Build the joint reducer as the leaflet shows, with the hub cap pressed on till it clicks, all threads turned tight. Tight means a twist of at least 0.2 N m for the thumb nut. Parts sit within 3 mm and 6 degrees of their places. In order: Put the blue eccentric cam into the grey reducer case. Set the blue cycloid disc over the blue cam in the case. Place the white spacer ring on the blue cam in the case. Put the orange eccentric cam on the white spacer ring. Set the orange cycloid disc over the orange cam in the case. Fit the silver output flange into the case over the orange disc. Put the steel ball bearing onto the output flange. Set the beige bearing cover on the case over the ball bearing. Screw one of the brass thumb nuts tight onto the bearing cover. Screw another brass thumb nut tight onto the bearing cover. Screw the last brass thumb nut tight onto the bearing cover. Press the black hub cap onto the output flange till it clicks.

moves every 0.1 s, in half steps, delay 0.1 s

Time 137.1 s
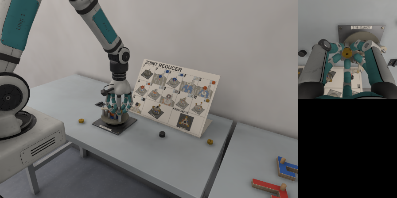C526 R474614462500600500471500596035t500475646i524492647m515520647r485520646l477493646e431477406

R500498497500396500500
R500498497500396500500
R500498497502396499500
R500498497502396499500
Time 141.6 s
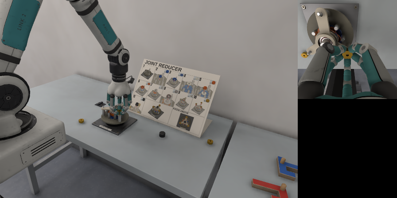C526 R474615461500600500491500400020t500482646i517494647m511514646r490514646l483495646e432477407

R499496498500556500500t500499500i501500500m500501500r500501500l499500500
R500496497r499501500
R500494497500498500500t500500499i500500499m500500499l499500499
R500490497500470500500t500499499i500500499m500501499r499500499
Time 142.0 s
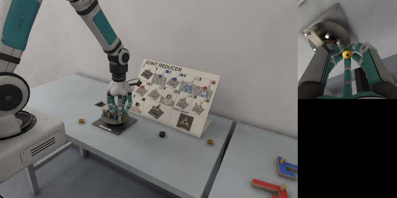C526 R474615461500600500459500409024t500480647i519493647m512516647r489516647l481495646e431477406

R500490497500446500500t500497499i503499499m502503499r498502499l497498499
R500492497500422500500t500495500i506499500m504504500r497504500l495498501
R500496500501406502500i505499500m503503500r497504500l496498501
R500498500501400502500i503500500m502502501
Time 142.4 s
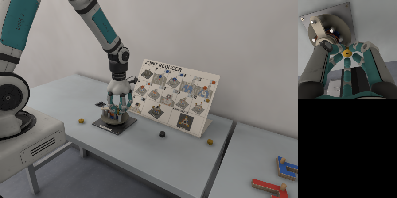C526 R474613461500600500505500400031t500476646i522492646m514519646r487518647l478493646e431477406

R500500497500398500500
R500498497500398500500
R500498497500398500500
R500498497500398500500l499500500
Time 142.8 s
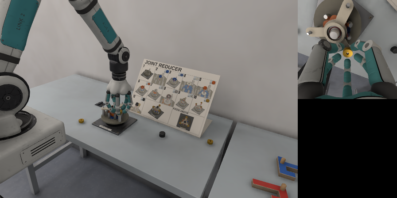C526 R474613461500600500580500440034t500475646i524492646m515520647r486520646l477493646e431477406

R500498497500398500500
R500498497500398500500
R500498497501398502500
R500500500501398502500
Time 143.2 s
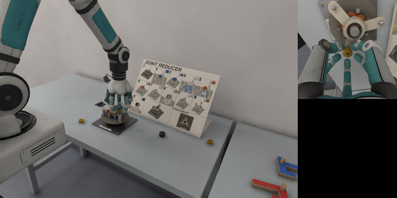C526 R474613461500600500600500503035t500475646i524493646m515520647r486520647l476493646e431477406

R502500499500398500500
R500498497500398500500
R500498497500398500500
R500498497500398500500
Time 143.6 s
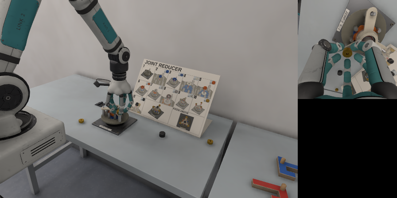C526 R474613461500600500569500572035t500475646i524493646m515520647r486520647l476493646e431477406

R499498498500398500500
R499498498500398500500
R500498497500398500500
R500498497500398500500
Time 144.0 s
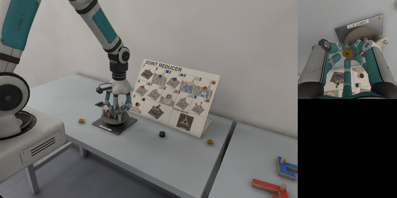C526 R474613461500600500489500599035t500475646i524493646m515520647r486520647l476493646e431477406

R502498499500398500500
R499500498500398500500
R499504498500398500500
R500506497500402500500t500502500i498500500m498498500r501498500l501500500
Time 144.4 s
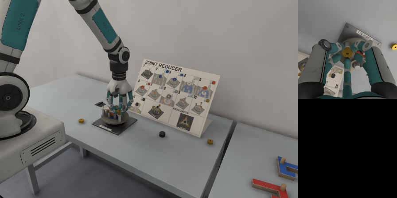C526 R474614462500600499429500570035t500475646i524493646m515520647r486520647l476493646e431477406

R500506497500420500500t500505500i495501500m497496500r503496500l505501500
R500502497500442500500t500509500i492502500m497496500l508502500
R500500497500470500500t500505500i496502500m497496500r503496500l504501500
Ri495502500m496495500r503496500l505502500
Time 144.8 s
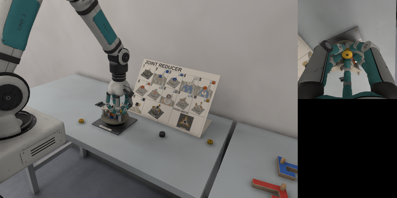C526 R474615461500600499403500523024t500481647i519494647m512516647r488516647l481494647e432477407

Rt500499500i499500500r503496500l500501500
Rt500506497i493502496m496494496r504494496l507502496
R500500497501506502500t500513494i485504491m491488491r509488491l515505491
R500500497501524502500t500520489i476508484m486481484r514481484l524507484
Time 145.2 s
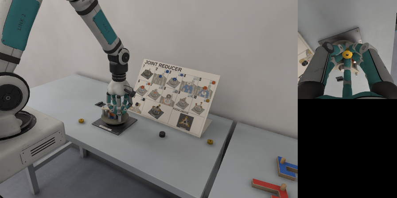C526 R474615461500600499403500523021t500481647i518494646m511514647r489514647l482494646e432478407

R500498497500548500500t500523486i472509480m483477480r517477480l528509480
R499498498502574499500m482478480l528507480
R499496498502594499500t500518489i477508485m484482484r514479484l525505484
R499496498500602500500t500517490i479508486m484484486r513481486l524503486
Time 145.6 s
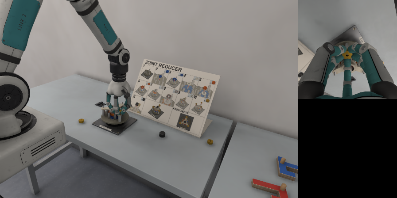C526 R474615461500600500422500562019t500483646i516494646m512513646r490514646l483496645e431477407

R499496498500602500500t500520488i475510482m481480482r515477482l528504482
R500496497500602500500t500521486i474510480m481479480r516476480l529505480
R500496497500602500500i474510481
R500496497501604502500
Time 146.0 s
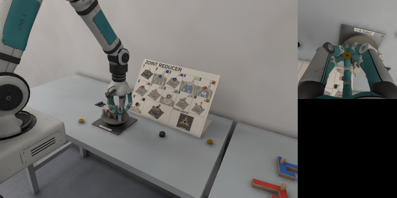C526 R474615461500600499488501599019t500483646i516494645m511513646r489514646l483495646e432477407

R500496497501604502500
R500496497500602500500
R500496497500602500500
R500496497500604500500
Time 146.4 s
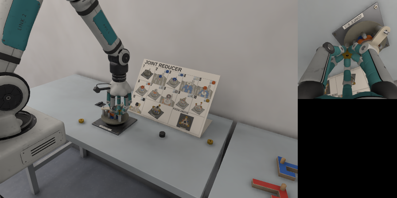C526 R474615462500600500561500579019t500483646i516495645m511513646r489514646l483495646e432478407

R500496497500604500500t500521487m481480480l530504479
R500496497500602500500
R500496497500602500500
R500496497502598499500
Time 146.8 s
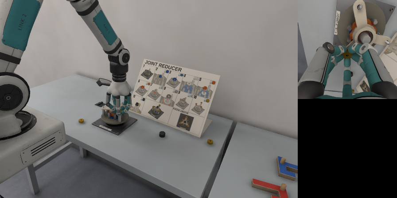C526 R474615462500600499600500503019t500483646i516495645m511513646r489514646l483495646e432478407

R499496496502586499500
R499496496500576500500
R500496497500574500500m479480480l529503480
R500496497500574500500
